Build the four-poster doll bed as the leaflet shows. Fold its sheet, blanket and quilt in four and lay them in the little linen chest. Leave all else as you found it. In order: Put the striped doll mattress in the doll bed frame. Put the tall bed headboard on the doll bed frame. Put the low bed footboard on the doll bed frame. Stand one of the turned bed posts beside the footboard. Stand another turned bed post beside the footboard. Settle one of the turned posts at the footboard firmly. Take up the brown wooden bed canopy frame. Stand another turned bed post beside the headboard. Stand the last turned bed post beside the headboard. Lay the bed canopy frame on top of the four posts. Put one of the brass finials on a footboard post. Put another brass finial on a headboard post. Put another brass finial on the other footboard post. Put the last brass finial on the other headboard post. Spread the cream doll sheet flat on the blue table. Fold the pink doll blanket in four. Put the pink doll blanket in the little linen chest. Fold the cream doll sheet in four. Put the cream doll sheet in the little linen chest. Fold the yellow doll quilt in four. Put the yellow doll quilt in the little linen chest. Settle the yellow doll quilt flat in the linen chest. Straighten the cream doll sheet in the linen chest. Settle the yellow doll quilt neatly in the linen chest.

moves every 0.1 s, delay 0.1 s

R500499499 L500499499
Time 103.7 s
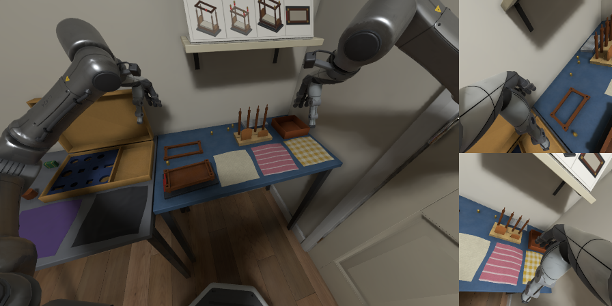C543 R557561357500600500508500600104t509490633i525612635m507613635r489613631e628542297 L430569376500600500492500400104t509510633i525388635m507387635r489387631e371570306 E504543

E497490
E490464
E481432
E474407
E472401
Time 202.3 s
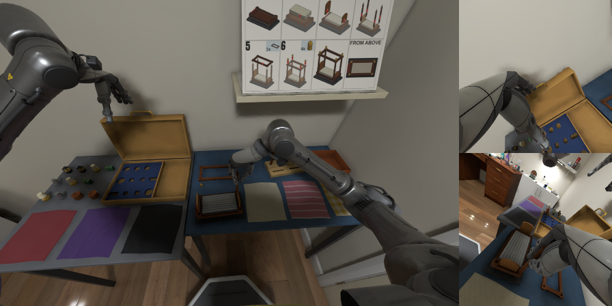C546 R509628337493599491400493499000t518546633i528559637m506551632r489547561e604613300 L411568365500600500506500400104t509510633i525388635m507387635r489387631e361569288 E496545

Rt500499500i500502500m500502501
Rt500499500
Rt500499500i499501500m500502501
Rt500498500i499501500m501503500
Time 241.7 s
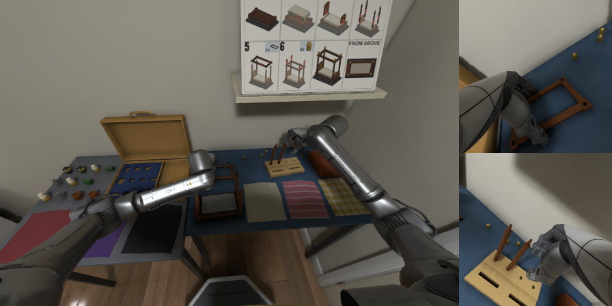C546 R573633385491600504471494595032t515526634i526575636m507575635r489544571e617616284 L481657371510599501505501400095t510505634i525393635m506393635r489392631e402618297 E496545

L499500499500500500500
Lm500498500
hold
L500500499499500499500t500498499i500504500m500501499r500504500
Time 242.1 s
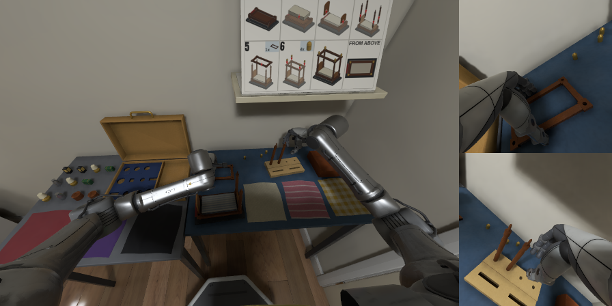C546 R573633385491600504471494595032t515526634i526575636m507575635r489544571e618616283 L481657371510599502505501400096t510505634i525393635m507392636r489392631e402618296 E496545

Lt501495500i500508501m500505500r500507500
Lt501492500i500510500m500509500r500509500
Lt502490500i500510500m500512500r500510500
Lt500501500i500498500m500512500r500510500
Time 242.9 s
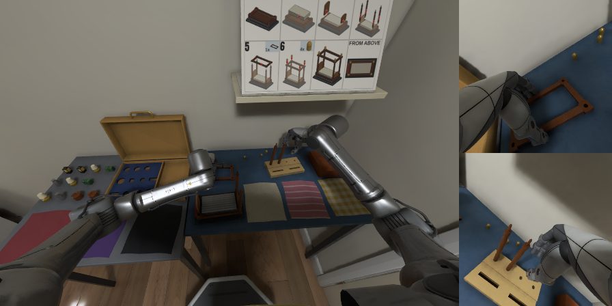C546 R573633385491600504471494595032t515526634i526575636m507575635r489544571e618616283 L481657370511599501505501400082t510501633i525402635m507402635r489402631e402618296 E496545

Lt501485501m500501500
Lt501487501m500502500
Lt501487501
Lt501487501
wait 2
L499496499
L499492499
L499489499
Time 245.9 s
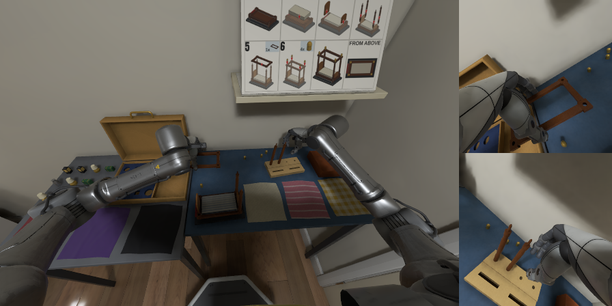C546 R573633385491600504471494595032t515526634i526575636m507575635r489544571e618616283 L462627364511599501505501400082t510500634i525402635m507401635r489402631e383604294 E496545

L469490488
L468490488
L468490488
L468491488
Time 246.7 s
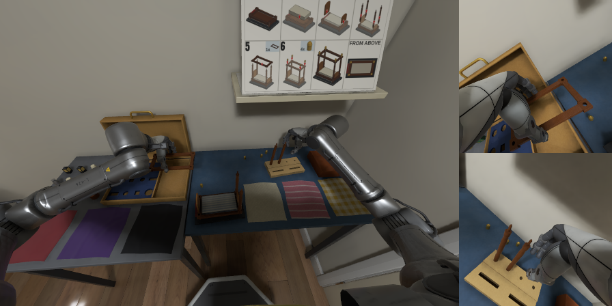C546 R573633385491600504471494595032t515526634i526575636m507575635r489544571e618616283 L436619356511599501505501400082t510500634i525402635m507401635r489402631e363595276 E496545

L472491489e481481479
L475492491
L480494493
L486495494
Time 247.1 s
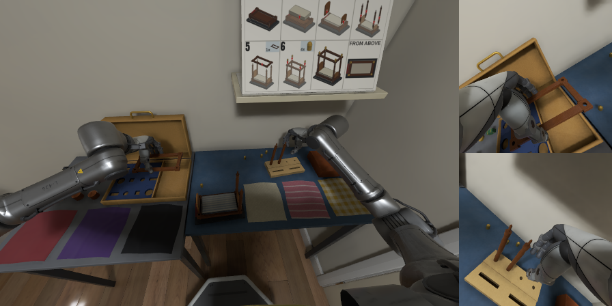C546 R573633385491600504471494595032t515526634i526575636m507575635r489544571e618616284 L425616353511599501505501400082t510500634i525402635m507401635r489402631e355589268 E496545

L493497496
hold
L500499499
hold
hold
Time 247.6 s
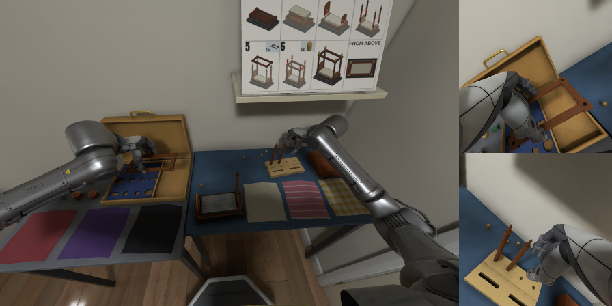C546 R573633385491600504471494595032t515526634i526575636m507575635r489544571e618616284 L422616352511599501505500400082t510500634i525402635m507401635r489402631e354587266 E496545

hold
hold
L501500499
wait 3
R496499497t500502500i500499500
R492499496t501506499i500497500m500498500r500500499
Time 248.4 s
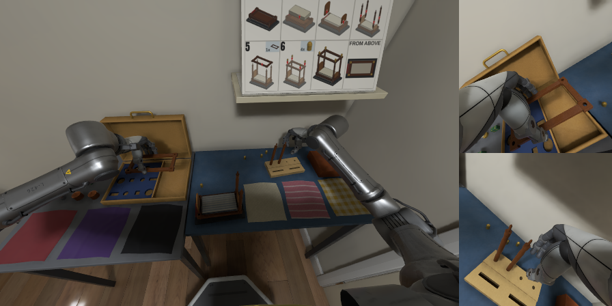C546 R573633385491600504471494595032t515527634i526575636m507575635r489544571e618616284 L423616352511599501505500400082t510500634i525402635m507401635r489402631e354587266 E496545

R490499495t500502500i500498500m500499500r500500501
R490499495t500502500i500497500m500496500r500500501
R490499495t500502500m500499500r501500500
R489499495t500501500r500499500
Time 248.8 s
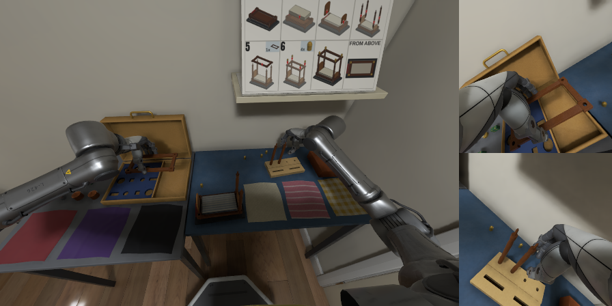C546 R569633383491600504471494595025t515530634i526571636m507572635r489544572e616617284 L423616352511599501505500400082t510500634i525402635m507401635r489402631e354587266 E496545

R490499495t500501500i500498500m500498500r500499500
R492499496500501501500t500503499i500498499r500500499
R496499498t500501500i500499500m500499500r500501500
R498499499
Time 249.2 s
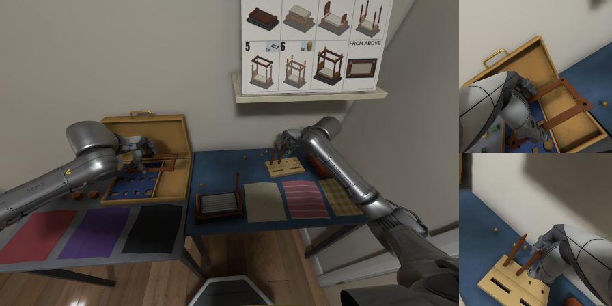C546 R565633382490599504472493596021t516533634i526569635m507570635r489543571e615618284 L423616352511599501505500400082t510500634i525402635m507401635r489402631e354587266 E496545

R500499499t500503500i500498500m500498500r500500499
Rt500499500i500501500m500499500r500499500 Lt501488501i499507501
Rt500500501i500499500
Rt500503500i500496500m500497500r500500501
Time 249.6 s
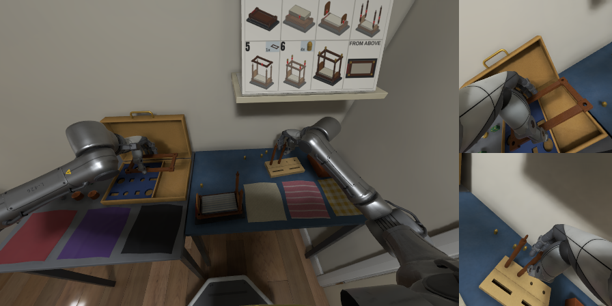C546 R565633382490599504472493596020t516532634i526569635m507570635r489543571e615618284 L423616352511599501505500400082t510500634i525402636m507401635r489402631e354587266 E496545

Rm500496500
Rt501505500i500495500m500495500
Rt501504500i500495500m500495500
Rt501504500i500495500m500495500
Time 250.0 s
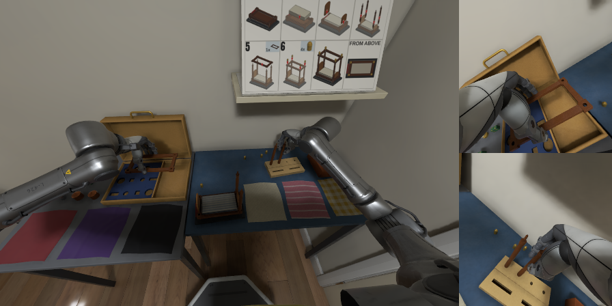C546 R565633382490599504472493596009t516538634i526562636m507564635r489543572e615618284 L423616352511599501505500400082t510500634i525402636m507401635r489402631e354587266 E496545

Rt501504500i500495500m500495500
Rt500499500i500494500m500495500
Rt500502499i499498499m500499499
Rt501508497i499498498m500499498r500500498
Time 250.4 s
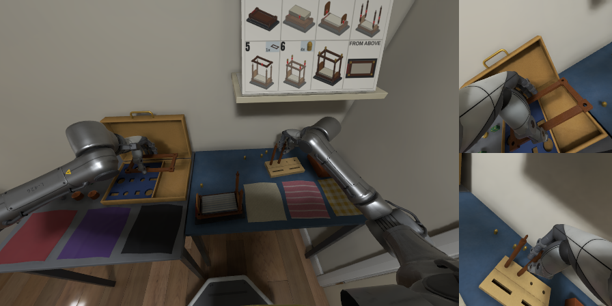C546 R565633382490599504472493596005t516537635i526558636m507560635r489543572e615618284 L423616352511599501505500400082t510500634i525402636m507401635r489402631e354587266 E496545

Rt501512496m500499498r500500497
Rt501509498i499497499m500497499r500500497
Rt500507498r500500497
Rt500506498r500500497
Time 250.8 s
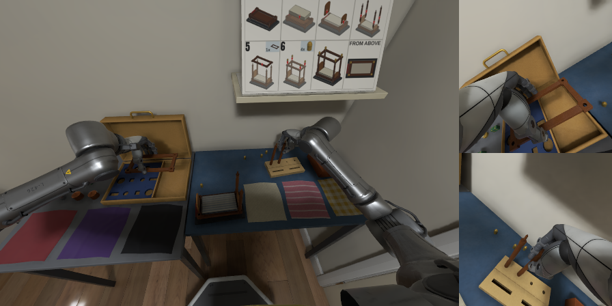C546 R565633382490599504472493596003t517541634i526560636m507561635r489543568e615618284 L423616352511599501505500400082t510500634i525402636m507401635r489402631e354587266 E496545

Rt500506498r500500497
hold
R500494498t500507498r500501497
R501489497
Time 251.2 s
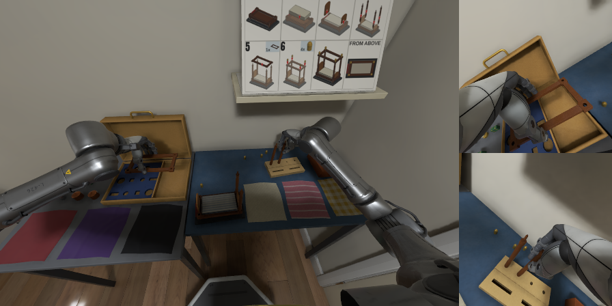C546 R565632382490599504472493596004t517540634i526559636m507561635r489544564e615618284 L423616352511599501505500400082t510500634i525402636m507401635r489402631e354587266 E496545

R503486492501498500500t500507498r500501497
R505486486500497500500
R510490476500494500500
R514494468500492500500t500507498r500501499
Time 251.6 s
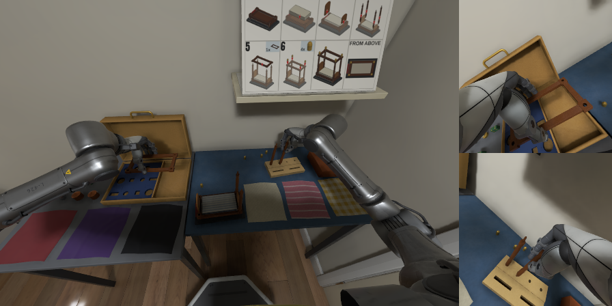C546 R567627377490599504468493594003t517540634i526559636m507561635r489545562e619616281 L423616352511599501505500400082t510500634i525402636m507401635r489402631e354587266 E496545

R514496462500491500500t500507498
R512495461500490500500t500507498r500502499
R505493466500487500500t500507498
R497492471499485500500t500507498
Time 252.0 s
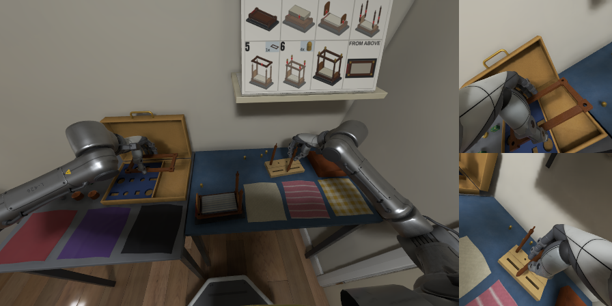C546 R571626362490599504454492589003t517540634i526559636m507561635r489547560e628614269 L422616352511599501505500400082t510500634i525402636m507401635r489402631e354588266 E496545

R489490477499483500500t500507498
R484489481499482500500t500507498
R481488483499482500500t500507498
R479487482499482500500t500507498e501492511
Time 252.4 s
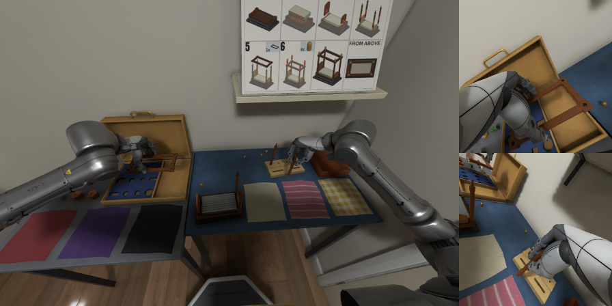C546 R565622354491600500434493575003t517540634i526559636m507561635r489547560e632609269 L422616352511599501505500400082t510500634i525402636m507401635r489402631e354588266 E496545

R479487482500482500500t500507498
R479486483500481501500t500507498
R479487483499481501500t500506498
R479487483499482500500t500506498
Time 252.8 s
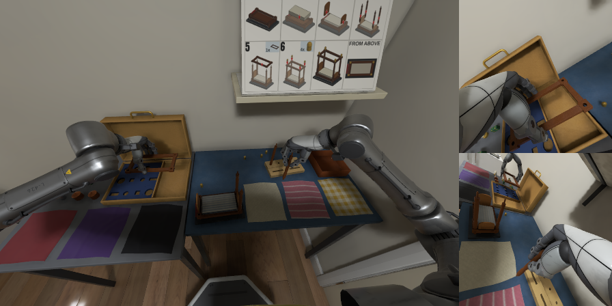C546 R557617347491600498417493556004t517540634i526559636m507561635r489547560e632605274 L422616352511599501505500400082t510500634i525402636m507401635r489402631e354588266 E496545

R479487483500482500500t500507498
R478486483500482501500t500507498i499496498m500495498
R479487483499482501500t500507498
R479488483499482500500t500507498i499496499
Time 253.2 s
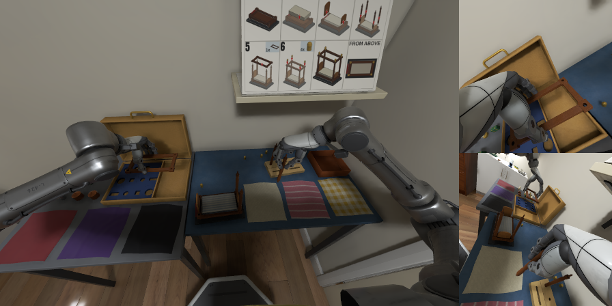C546 R548612340492600496406494533003t517540634i526559635m507561635r489547560e631602280 L422616352511599501505500400082t510500634i525402636m507401635r489402631e354588266 E496545

R479488484500482500500t500508498m499496498
R478488484500482500500t500508498e486498523
R477489485499482500500t500508497
R476490486499483501500t499507497
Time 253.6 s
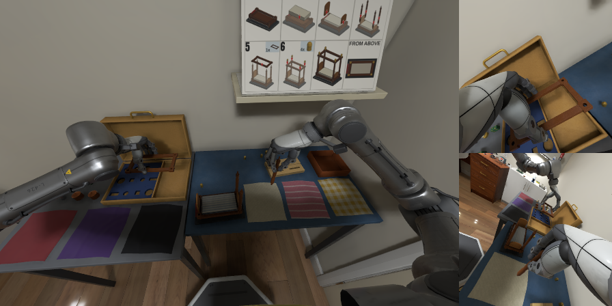C546 R539608334494600493401494508003t517540634i526559636m506560635r489547560e626600289 L422616352511599501505500400082t510500634i525402636m507401635r489402631e354588266 E496545

R471492487500488501500t499507498
R465493487500494500500t499507498
R461496489500498500500t499508498
R460498491500498501500t499508498
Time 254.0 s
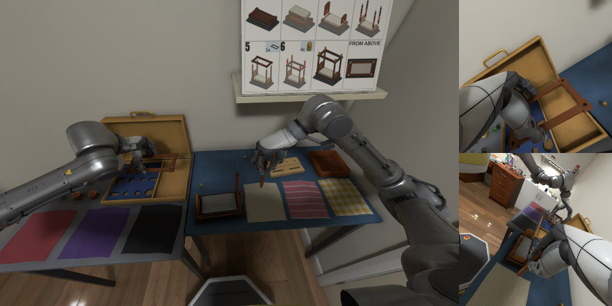C546 R526605330495600493400494497003t517540634i526559636m506560635r489547560e618600299 L423616352511599501505500400082t510500634i525402636m507401635r489402631e354588266 E496545

R459499492500498501500t499508498
R459499492t499507498e466508522
R459499492500499501500t499507498e464508521 Lt501488501i500507500m499503501
R460500491500498501500t499507498e464507519 Lt501488501
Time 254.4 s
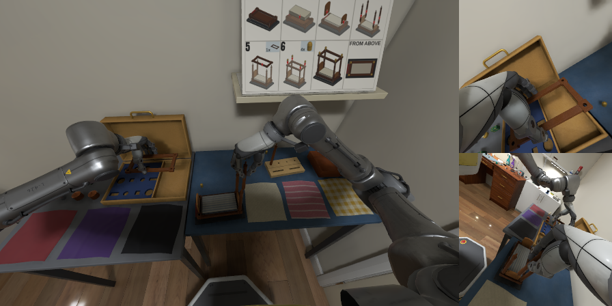C546 R509605327495600492400494494003t517540634i526559636m506560635r489547560e605603308 L423616352511599501505500400082t510500634i525402636m506401635r489402631e355587266 E496545

R461501490t499508498e465506516 Lt501488501
R462503488501498500500t499508498m500497499e466506513 Lt501488501m500502500
R465506483t499508498e469509508 Lt501488501
R468509478t499507497 Lt501487501
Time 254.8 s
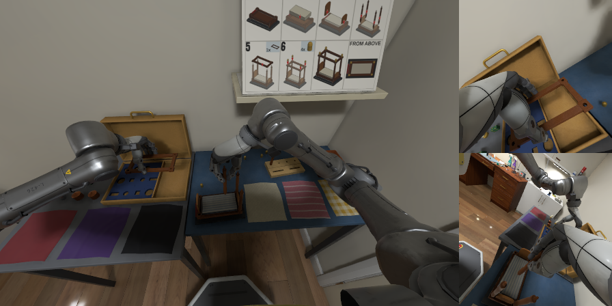C546 R493607323495600492400495492003t517541635i526559636m506561635r489547560e591606314 L423616352511599501505500400082t510500634i525402636m506401636r489402631e355588266 E496545

R470512474500500501500t498507497 Lt501487501
R471514474t498507497m500496498 Lt501488501
R471516478t498507497 Lt501488500
R471517484t498507498 Lt501488500
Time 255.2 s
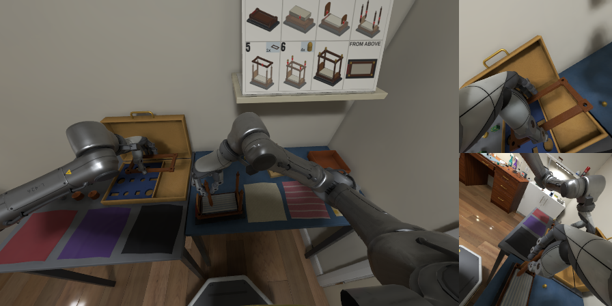C546 R480613313495600492401494491003t517540634i526559636m506560635r489547560e580611315 L423616352511599501505500400082t510500634i525402636m506401636r489402631e355588266 E496545

R474518491t498507498 Lt501488501
R480518497t498507498m500497499 Lt500488501
R489516501t498508498 Lt500488501
R497513503t498508498 Lt500488501
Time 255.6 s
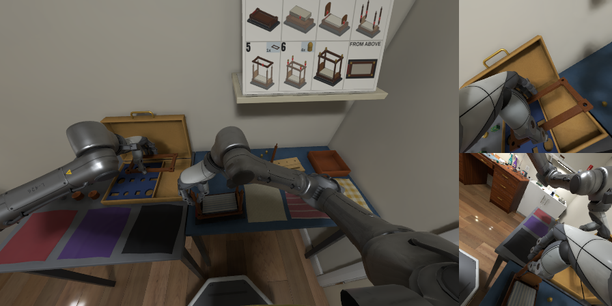C546 R471620312495600492401494491003t517540634i526559636m506561635r489547560e574615313 L423616352511599501505500400082t510500634i525402636m506401636r489402631e355588266 E496545

R501507502t498507498 Lt500488501
Rt498507497 Lt500488501
Rt498507497 Lt500488501
Rt498507497 Lt500488501
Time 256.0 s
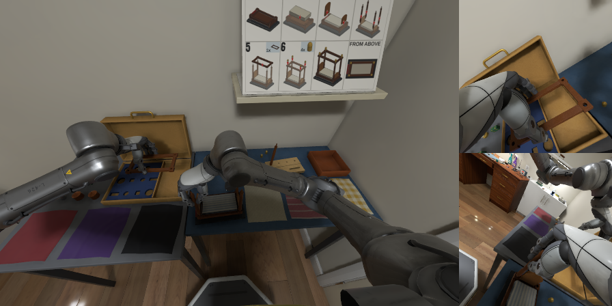C546 R471622312495600492401494492003t517540634i526559636m506561635r489547560e574616312 L423616352511599501505500400082t510500634i525402636m506401636r489402631e355588266 E496545

Rt497507498 Lt500488500
R500499500t497507498 Lt500488500
R498499502t497507498 Lt500488500
R498500501t497507498 Lt500488501
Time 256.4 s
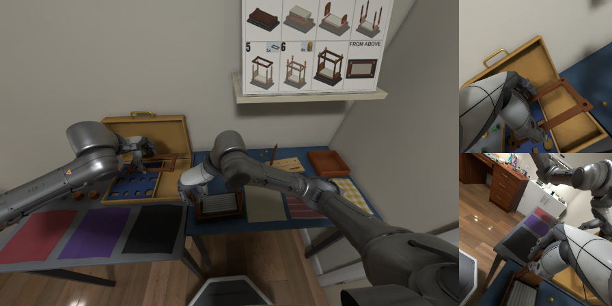C546 R470622313495600492401494492003t517540634i526559636m506561635r489547560e574616312 L423616352511599501505500400082t510500633i525402636m506401636r489402631e355588266 E496545

Rt497507498 Lt500488501
R501501499t497507498e499504497 Lt500488501
R502502499t497507498 Lt500488501
R501503499t497507498 Lt500488501
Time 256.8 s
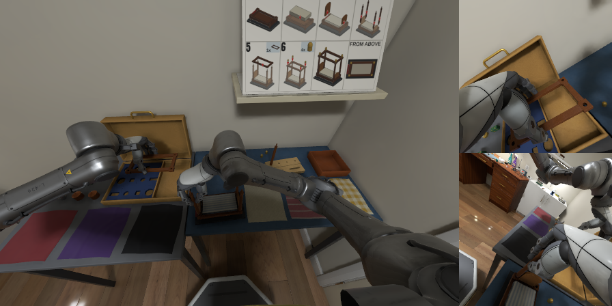C546 R470623313495600492401494492003t517540634i526559636m506561635r489547560e573617312 L423616352511599501505500400082t510500634i525402636m506401636r489402631e355588266 E496545

R501502499t497507498 Lt500488501
R501502499t497507498 Lt500488501
R501503499t497507498 Lt500488500
R502503499t497508497m500496498 Lt500488500
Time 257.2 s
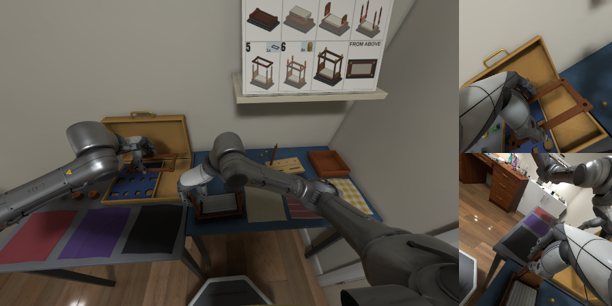C546 R470624313495600492401494492003t517540634i526559636m506561635r489547560e573618311 L423616352511599501505500400082t510500634i525402636m506401636r489402631e355588266 E496545

R502503499t497508497 Lt500488500
R502502499t497507498 Lt500488501i499507500
R502503499t497507498 Lt500488501
R502503498t497508498 Lt500488501
